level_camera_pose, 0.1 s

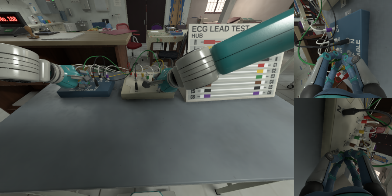R 58 232 352, -22 65 73, 53 -55 65, 2, tips 0 -3 120, 13 0 121, 0 12 121, -5 0 122. L -272 230 373, 8 65 75, 62 56 -55, 3, tips 0 4 123, 13 0 122, 0 -12 121, -5 0 121. Base. Head -2 41. Camera 1150, 0 66 75, 100 0 0
R514558338478565573553445565002t500500500i500500500m500500500r500500500 L432557343508565575562556445003t500500500i500500500m500500500r500500500 B500500500 E500500

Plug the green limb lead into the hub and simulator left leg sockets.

R515559338478565573553445565000t500516488i474500481m500474481r528500476 L432558343509565575562556445000t500479484i473500480m500526481r527500477
